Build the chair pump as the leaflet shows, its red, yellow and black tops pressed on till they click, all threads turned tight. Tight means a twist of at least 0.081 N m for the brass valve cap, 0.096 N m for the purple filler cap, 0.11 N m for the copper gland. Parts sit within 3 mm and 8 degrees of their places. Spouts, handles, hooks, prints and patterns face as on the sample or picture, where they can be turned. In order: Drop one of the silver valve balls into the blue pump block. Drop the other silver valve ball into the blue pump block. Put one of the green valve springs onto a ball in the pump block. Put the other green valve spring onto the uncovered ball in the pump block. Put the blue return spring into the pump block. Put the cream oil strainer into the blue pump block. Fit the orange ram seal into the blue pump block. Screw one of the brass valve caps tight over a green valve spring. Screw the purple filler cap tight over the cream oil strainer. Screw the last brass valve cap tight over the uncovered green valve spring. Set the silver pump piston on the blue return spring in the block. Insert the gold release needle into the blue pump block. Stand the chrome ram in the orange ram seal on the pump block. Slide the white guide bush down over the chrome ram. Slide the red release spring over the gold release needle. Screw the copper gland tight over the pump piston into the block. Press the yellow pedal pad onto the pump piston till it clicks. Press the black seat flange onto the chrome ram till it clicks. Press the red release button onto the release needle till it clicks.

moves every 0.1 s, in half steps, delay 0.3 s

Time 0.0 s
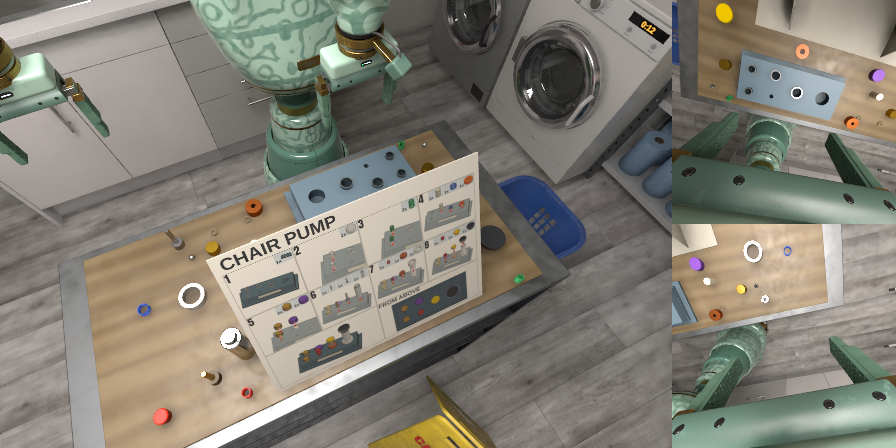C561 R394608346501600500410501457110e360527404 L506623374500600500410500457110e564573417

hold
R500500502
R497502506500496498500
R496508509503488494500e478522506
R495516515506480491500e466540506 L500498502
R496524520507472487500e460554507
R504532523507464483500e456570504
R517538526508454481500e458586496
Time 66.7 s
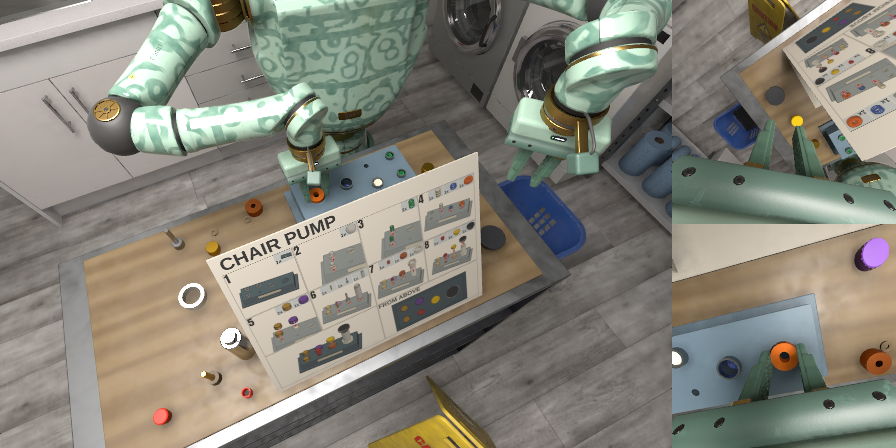C561 R485668360506599488409500459031e411610357 L570624336500600501407500536024e608587394

hold
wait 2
R504484502
R512468504500498500500
R537460515500488502500
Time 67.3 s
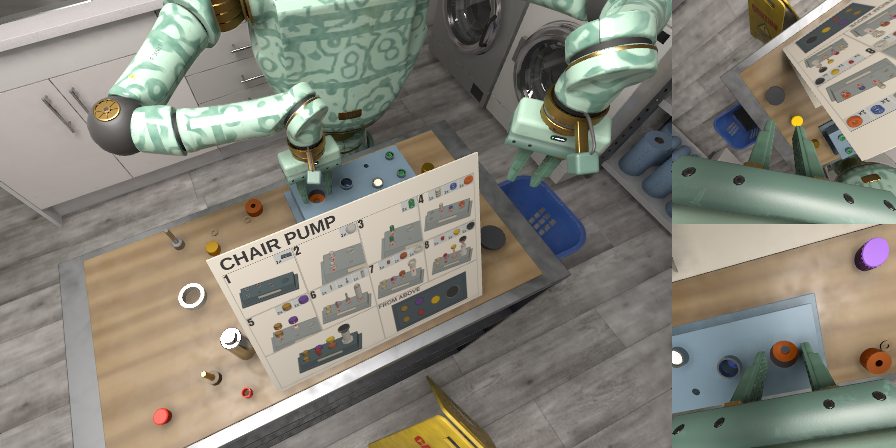C561 R485667360506599488409500459043e411610357 L570624336500600501407500536024e608587394

R565458525502476504500
R587466533504464506500
R598478536504456506500e613490480
R602490538504450506500e618506489
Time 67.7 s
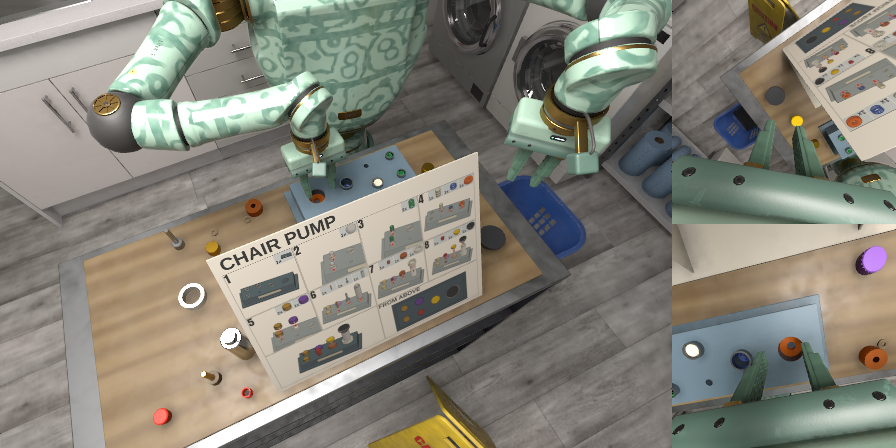C561 R489662361505599489410500456043e415605355 L570623336500600501407500536024e608587394

R602500538504448506500e614516500
R602506542504446504500e612522510
R600508542504444504500e609528520
R602512544504446504500
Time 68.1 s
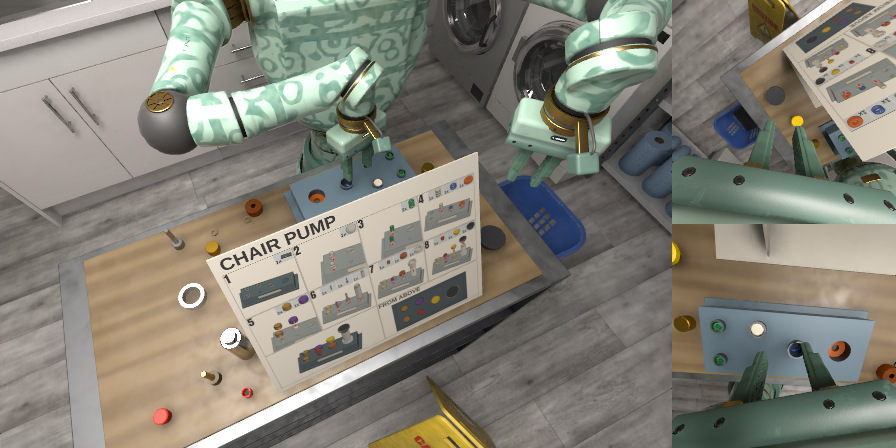C561 R510657369503600493429497429043e439602350 L571624336500600501407500536024e608588394

R598520542504452502500
R590534538504456500500
R577546533504464500500e570554545
R549550520502480500500e543552534
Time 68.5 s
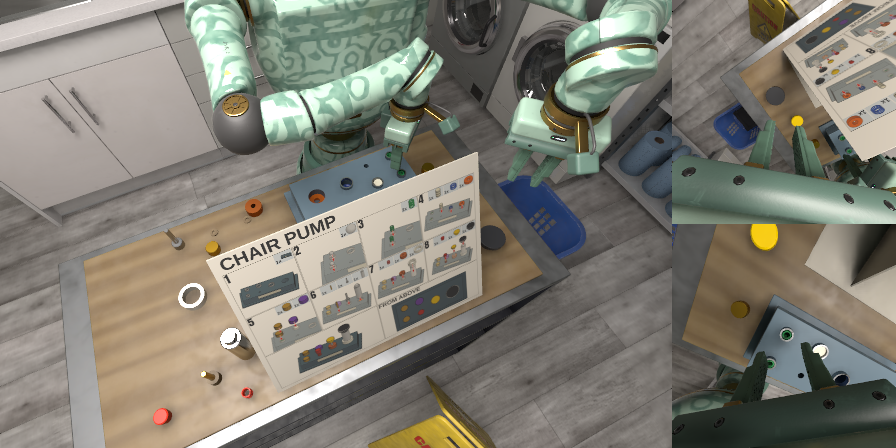C561 R533658378501600498464498407043e464607354 L570623336500600501407500536024e608587394

R522546509
R506528502
hold
R498500500
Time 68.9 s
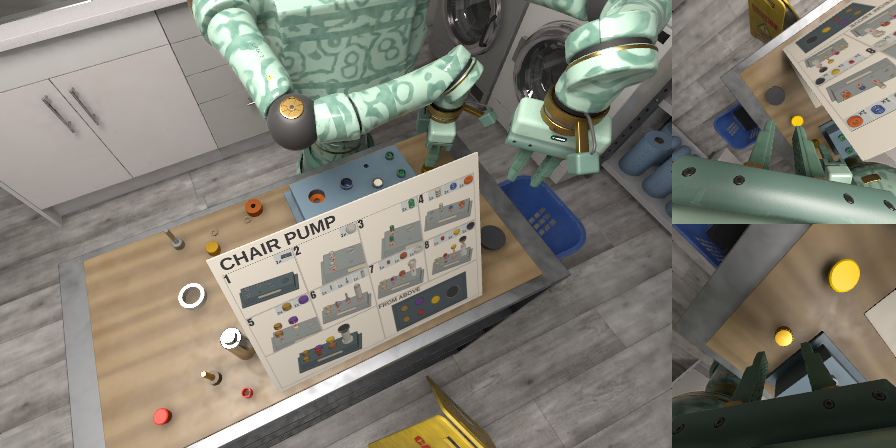C561 R549667385499600501489501401043e480617363 L571624336500600501407500536024e608587394

hold
hold
hold
hold
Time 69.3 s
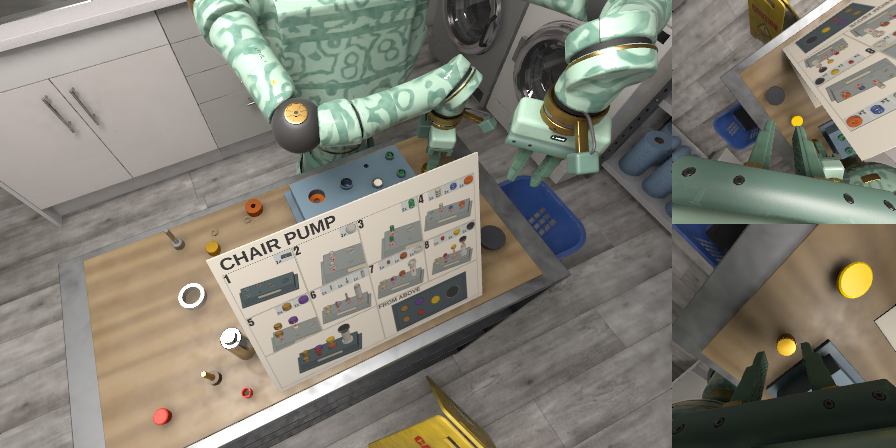C561 R550671385500600501490501401043e481619364 L570623336500600501407500536024e608588394

R498500500
hold
R500500500
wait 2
R498516498
R498532496
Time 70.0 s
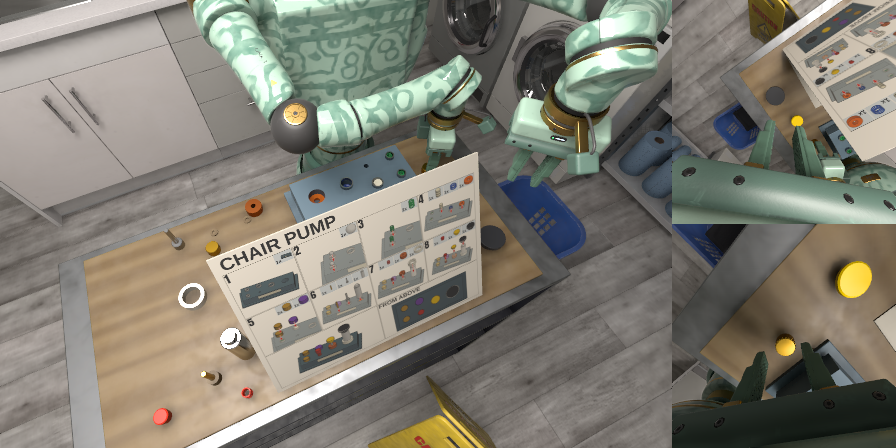C561 R550671385500600501489501401043e480620364 L570624336500600501407500536024e608588394

R498534498
R500524502
R500514502
hold
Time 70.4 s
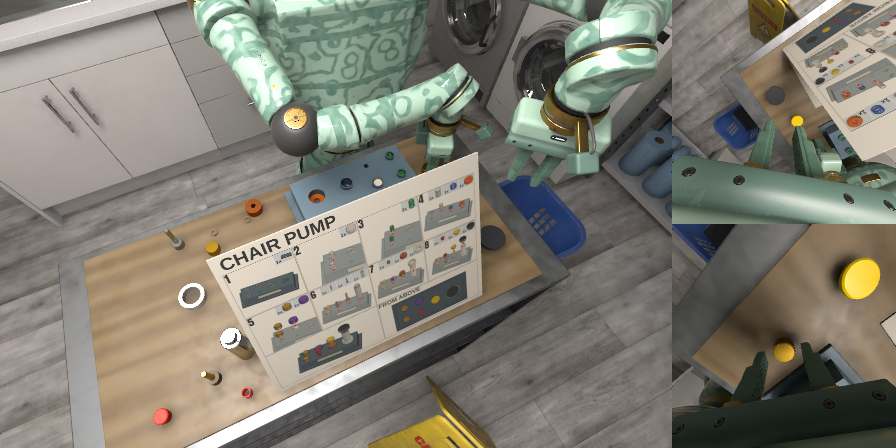C561 R550676384500600501489501401043e480622364 L570624336500600501407500536024e608588394

hold
R498498502500498500479
hold
R500500500
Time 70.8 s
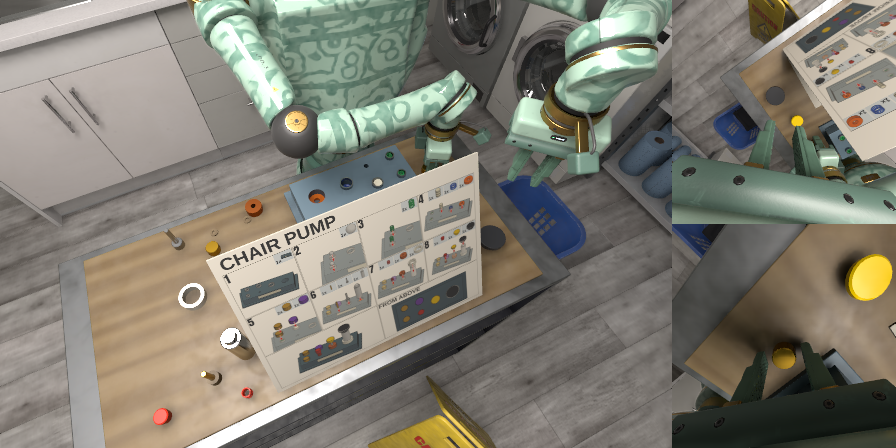C561 R550679385500600501489501401043e480624365 L570624336500600501407500536024e608588394

hold
hold
R500500500500500500494
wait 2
Re500488496
Re504458488
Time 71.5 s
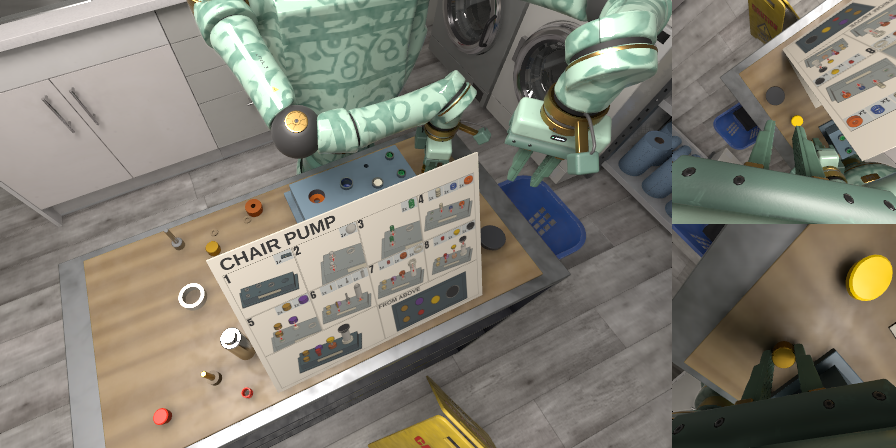C561 R550679385500600501490501400027e480624365 L570624336500600501407500536024e608588394

Re507434486
Re514426489
R500498500e514426493
R500498500500500498500e516424499
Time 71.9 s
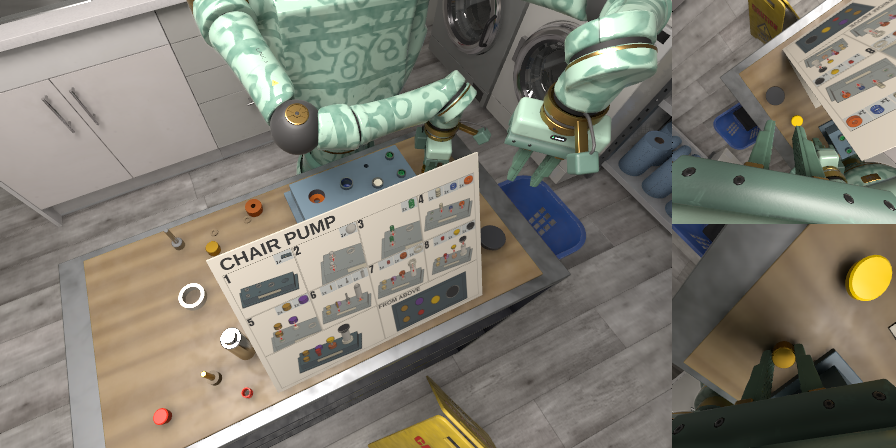C561 R550679385500600501490501400027e480620364 L570623336500600501407500536024e608588394

Re518426507
Re518442511
hold
hold
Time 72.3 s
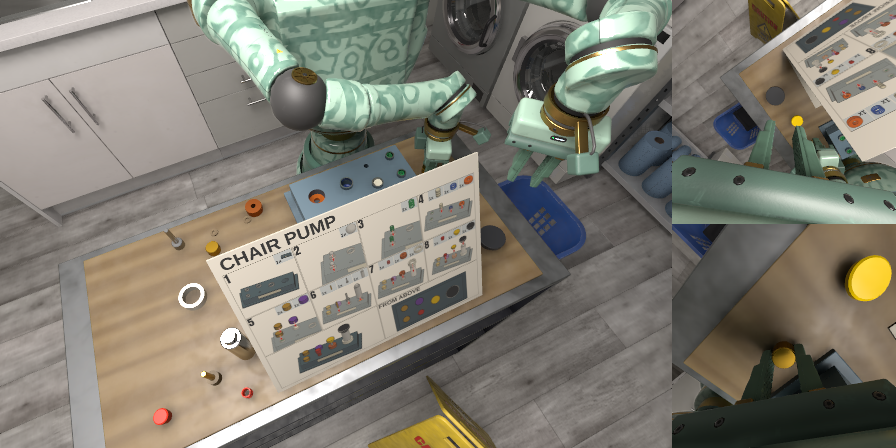C561 R550679385501600500490501400027e483604363 L570624336500600501407500536024e608588394

hold
R500486500498490498500
R502474500494478494500
R502470498488460488500
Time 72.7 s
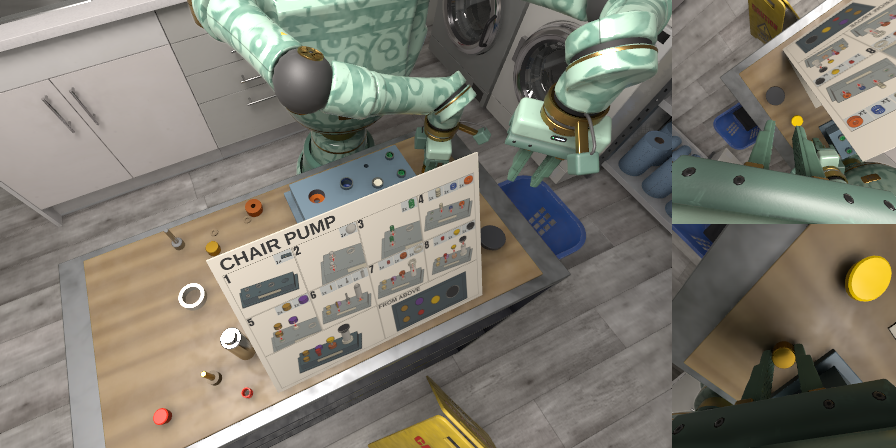C561 R550679385501600501490501400027e485596364 L570624336500600501407500536024e608588394

R500468498481442487500
R498470496480434489500
R498472498478430493500
R496474498478430495500
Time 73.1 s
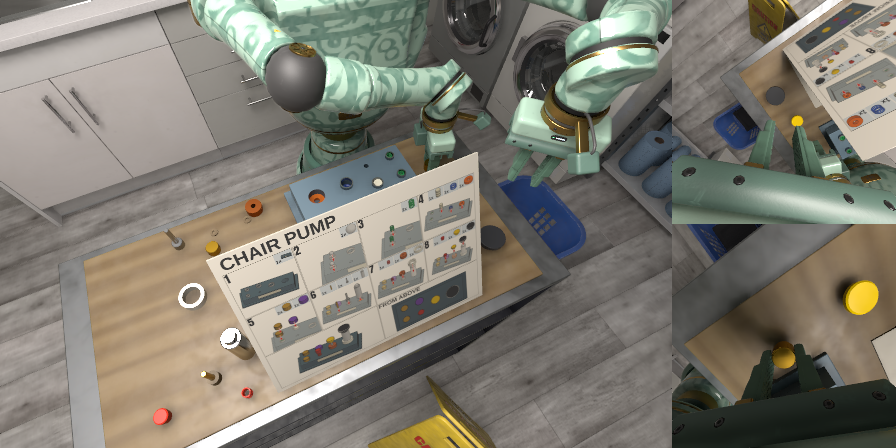C561 R550674384507600495514494401027e483594363 L571624336500600501407500536024e608587394

R494474498478430499500
R490478498478432503500
R488480498478432505500
R486480499478432507500
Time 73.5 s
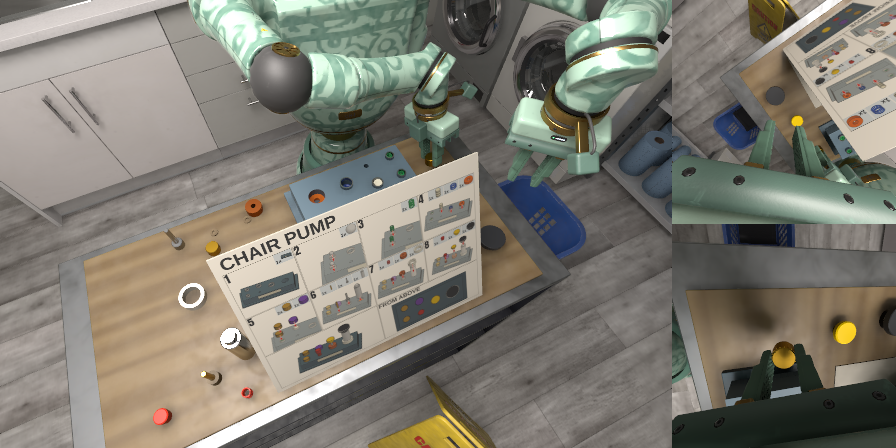C561 R549667383519597485561476425027e478592360 L571624336500600501407500536024e608587394

R484482501478432511500
R484484499480430513500
R482486501483430515500
R480488503485430517500
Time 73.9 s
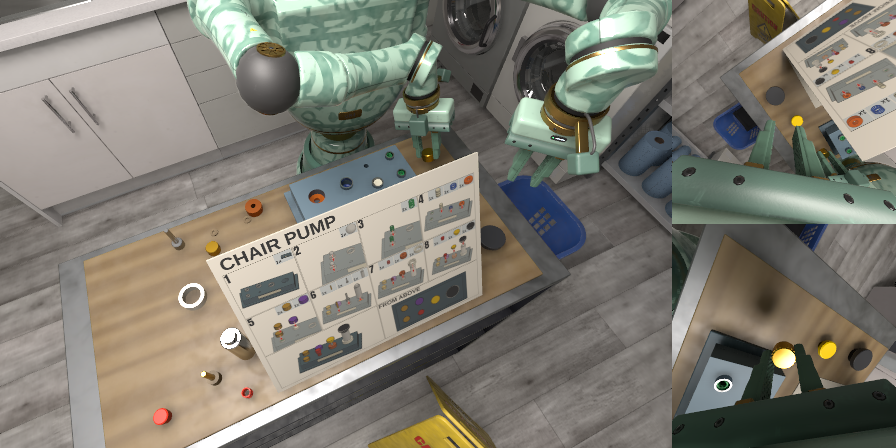C561 R546663383524595480591471471027e474590358 L570624336500600501407500536024e608588394

R480488503487432519500
R478488503489430520500
R476488503491430522500
R474490505495430522500
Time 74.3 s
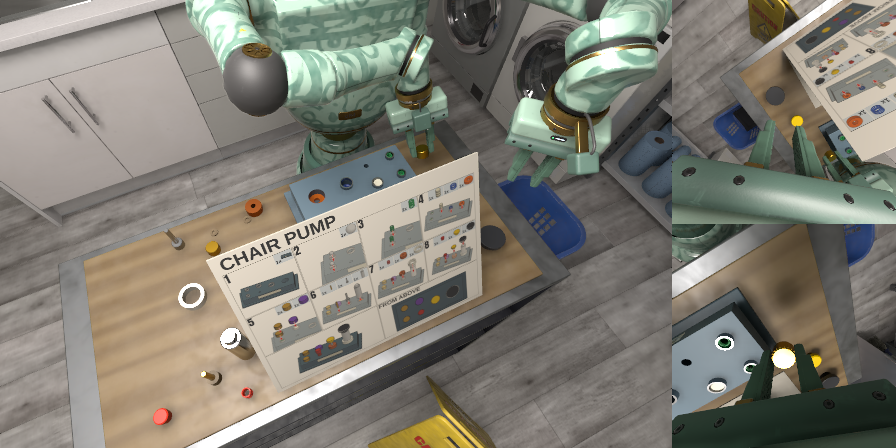C561 R542660383524595481595481526027e470589356 L570624336500600501407500536024e608587394

R472492507497430522500
R472494507501430522500
R470494507505432524500
R468494509507436522500e490518494
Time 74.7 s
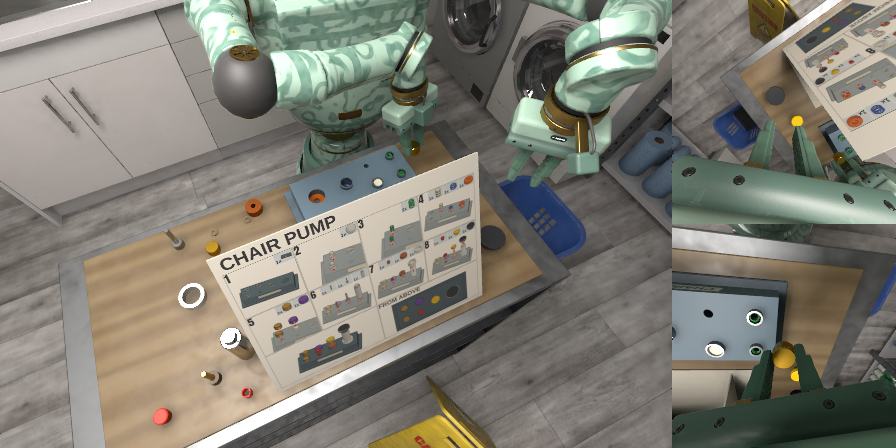C561 R537658384517598487569498572027e467589355 L570624336500600501407500536024e608587394

R468496511509440520500
R470502509509458514500
R476510507504480506500
R486524505502494502500
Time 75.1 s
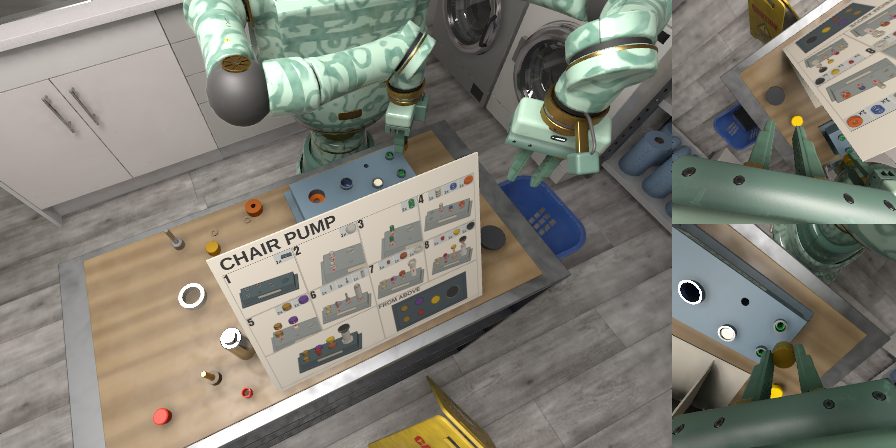C561 R530657385505600497524502597027e464592354 L570624336500600501407500536024e608588394

R496532502
R500522502
hold
hold
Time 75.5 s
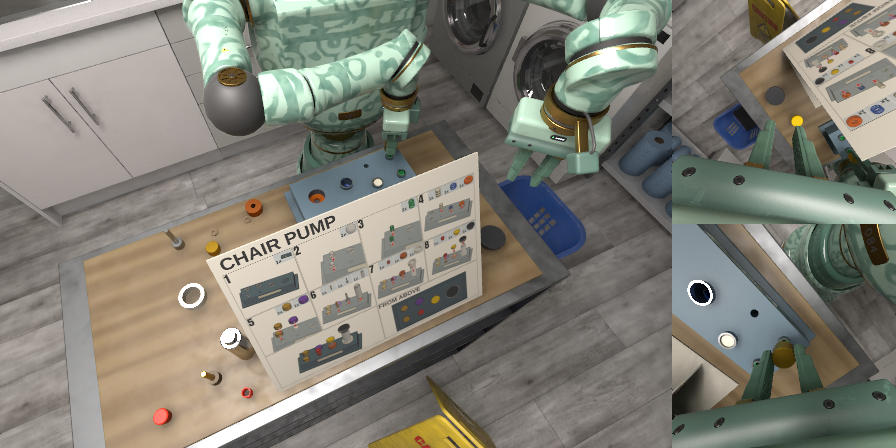C561 R526661386501600501510499599027e462596353 L570623336500600501407500536024e608588394

hold
hold
R498502500
R498508500
R498510502
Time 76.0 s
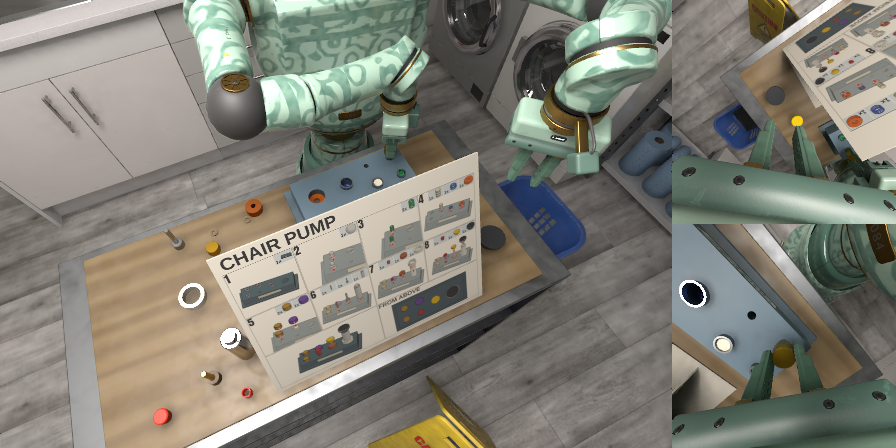C561 R526662387501600501510499599027e462598353 L570623336500600501407500536024e608588394

R500510502
R500510502
R500508502
R498506502
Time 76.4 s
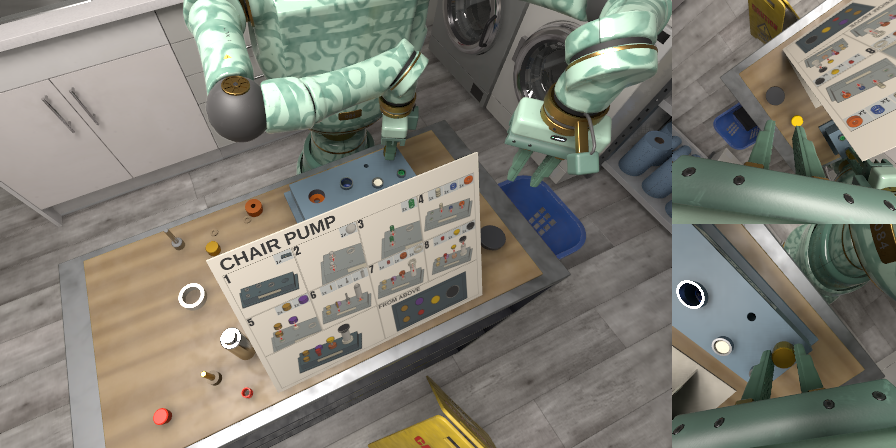C561 R526664386501600501510499599027e462599353 L570624336500600501407500536024e608588394

R500498500
hold
hold
hold
hold
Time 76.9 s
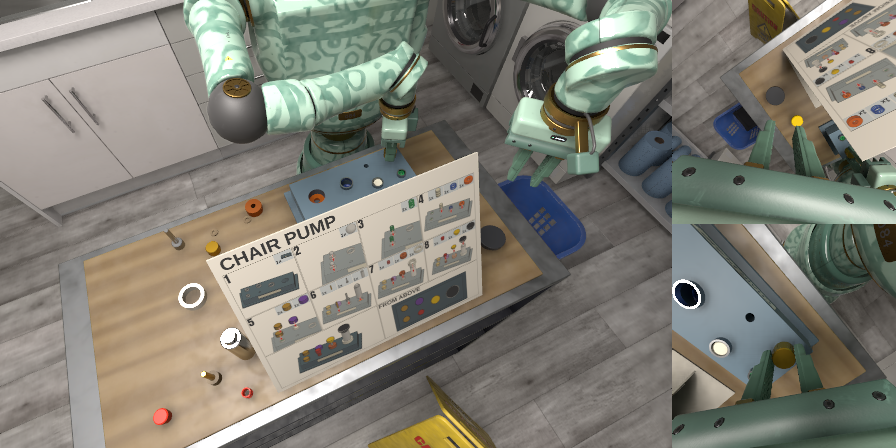C561 R526665386501600501510499599027e462600353 L571624336500600501407500536024e608588394

hold
R498498502500508500500
R498500502500548500500
R498500502500592502500
R498500502500612502500
R498500502500616502500
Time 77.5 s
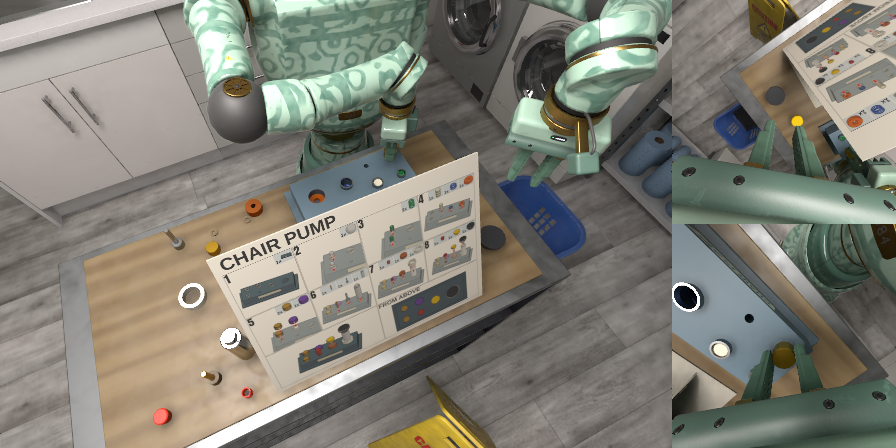C561 R526665386501600501518499598027e462599353 L571624336500600501407500536024e608588394

R498500502500614502500
R498500502500616502500
R498500502500616500500
R498500502500614500500
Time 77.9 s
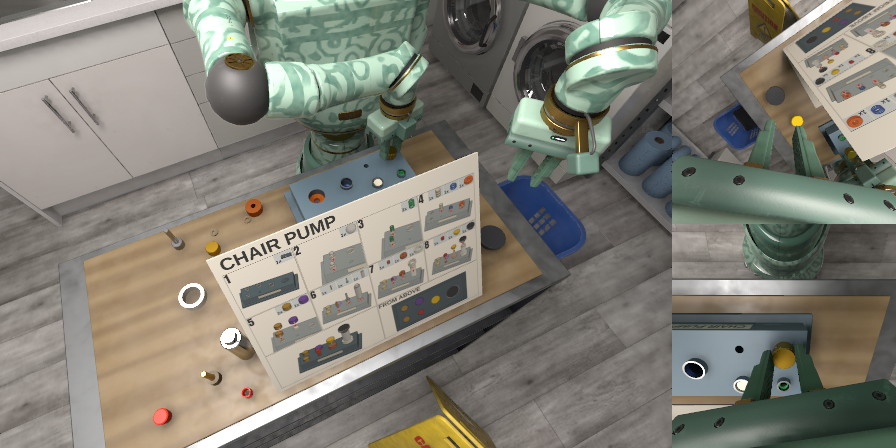C561 R526665387500600500586500552027e464591354 L570624336500600501407500536024e608588394

R498498502500614500500
R498498502500616500500
R498498502500616500500
R498498502500614500500
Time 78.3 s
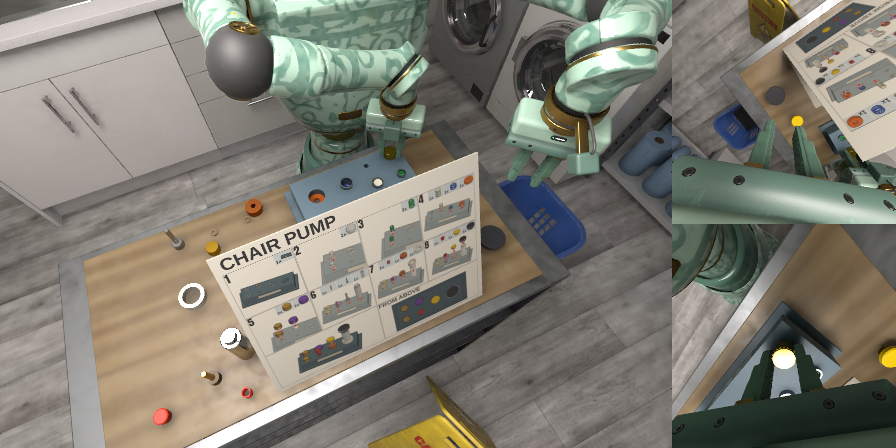C561 R526665387500600500594500466027e467581356 L571624336500600501407500536024e608588394

R498498502500614500500
R498498502500616500500e523452533
R498498502500614500500
R498498502500614500500e519462531
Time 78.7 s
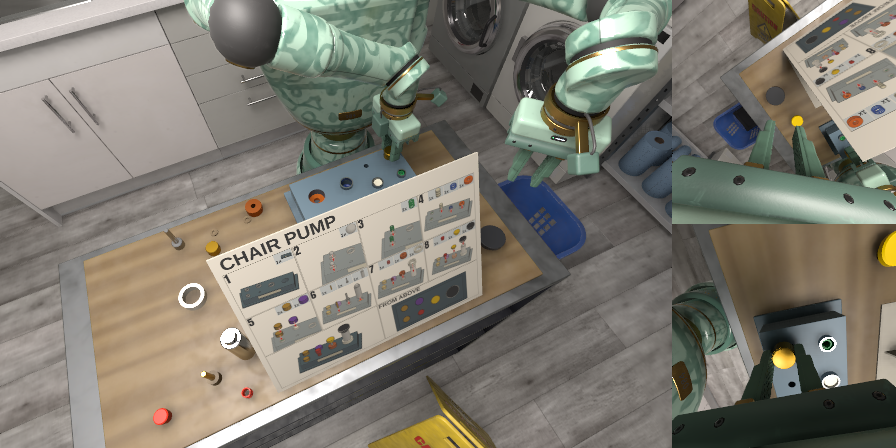C561 R526665387500600500533500406027e470572361 L571624336500600501407500536024e608588394

R498498502500614500500e509484514
R498498502500614500500e502496504
R498498502500614500500e502496504
R498498502500614500500e500500500
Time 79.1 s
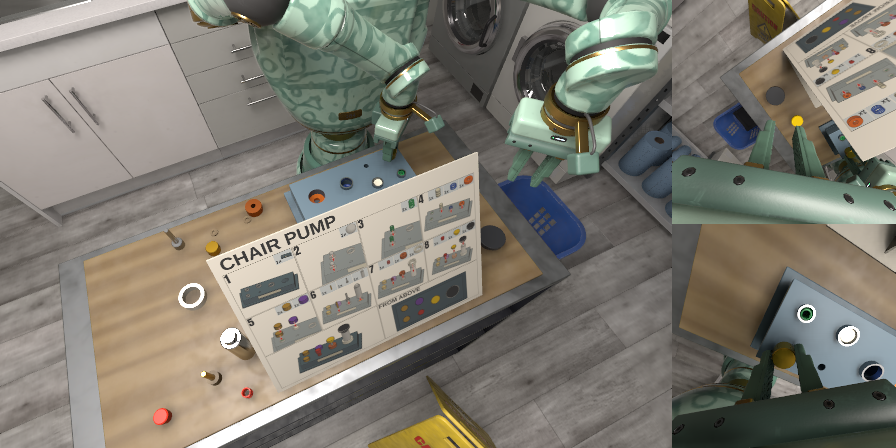C561 R526666387500600500447500415027e475563368 L571624336500600501407500536024e608588394

R498498502500616500500e502496504
R498498502498608500500e504492508
R498498502498564500500
R498498502500522500500
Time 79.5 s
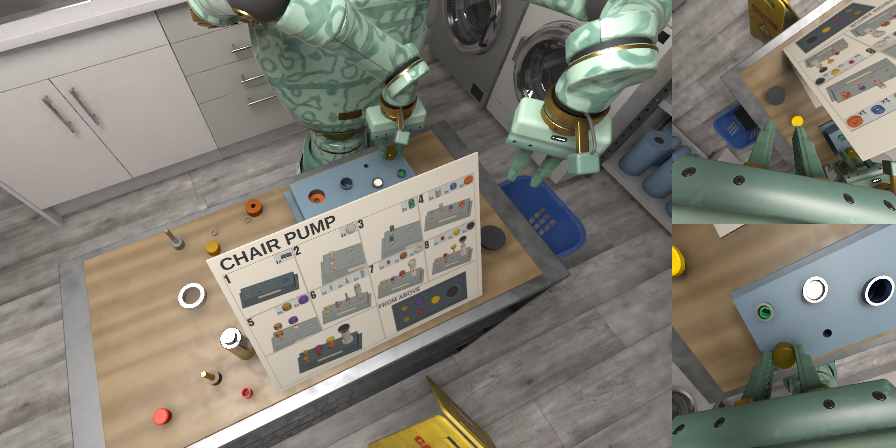C561 R526666386500600501401500487027e475562368 L571623336500600501407500536024e608587394

hold
hold
R498498502500500500510
hold
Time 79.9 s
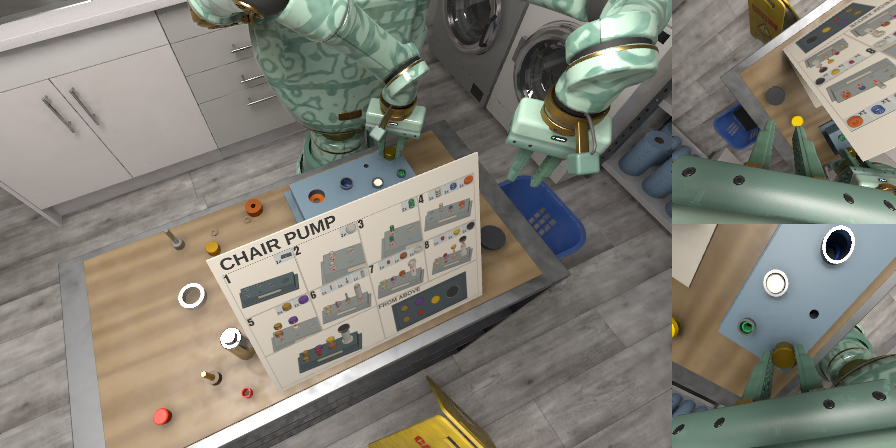C561 R526666386500600500404500527027e476561370 L571624336500600501407500536024e608588394

hold
hold
R500498500500472500500
R500498500500428500500
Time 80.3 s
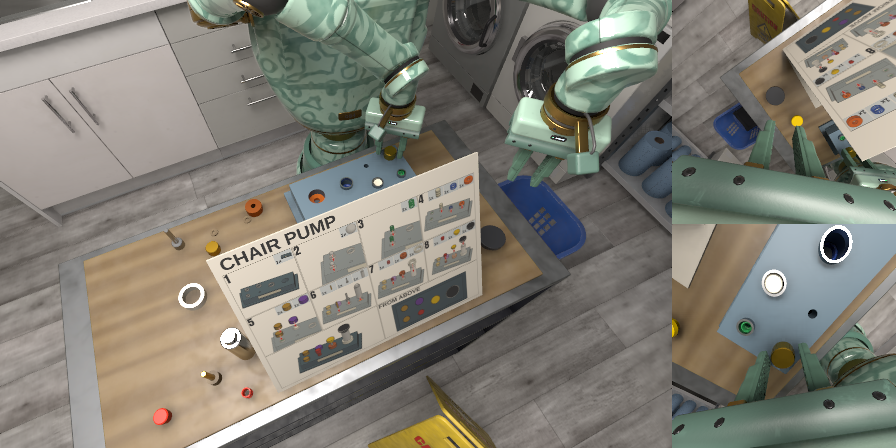C561 R526665387500600500404500528037e476561370 L570623336500600501407500536024e608588394

R500500500500398500500
R500500502500388500500
R500500502500388500500
R500500502500390500500
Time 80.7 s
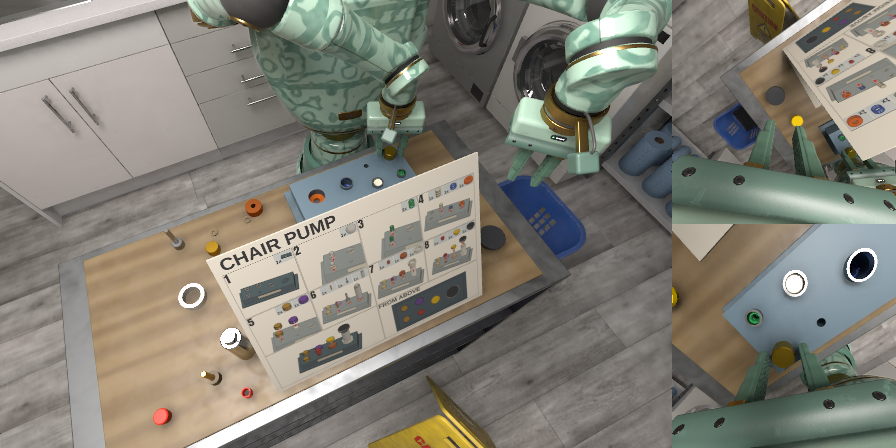C561 R526665387500600500400500492037e474563367 L570624336500600501407500536024e608588394

R500500500500388502500
R500500500500388502500
R500498502500388500500
R498498502500386500500
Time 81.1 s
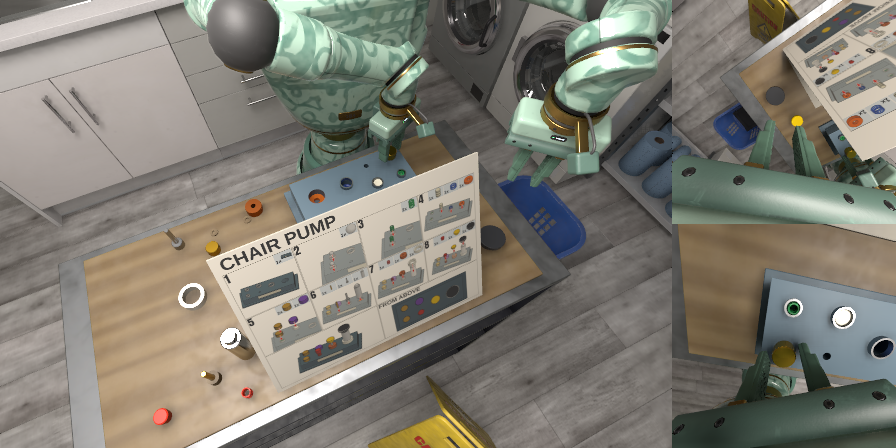C561 R526665387500600500442500418037e469573360 L570623336500600501407500536024e608588394

R498500500500390500500
R500500502500390500500
R500500502500388500500
R500500500500388500500
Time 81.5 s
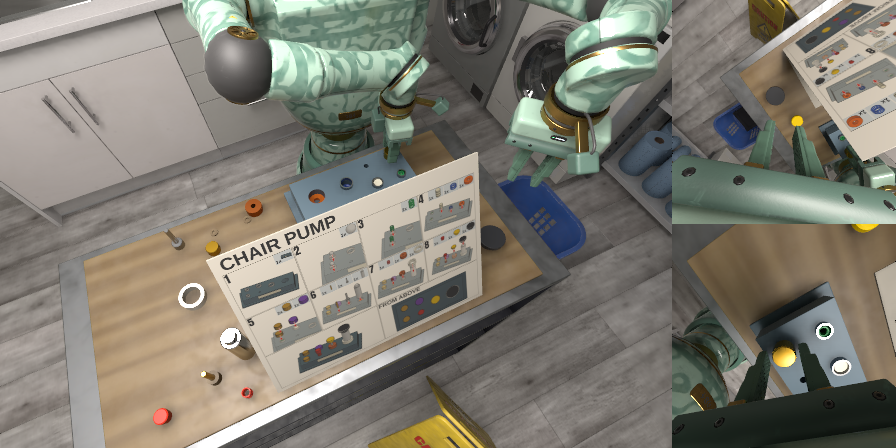C561 R526665387500600501525501403037e466583356 L570623336500600501407500536024e608588394

R500500500500386500500e490546492
R500500502500388500500
R500500502500390500500
R498500500498388500500
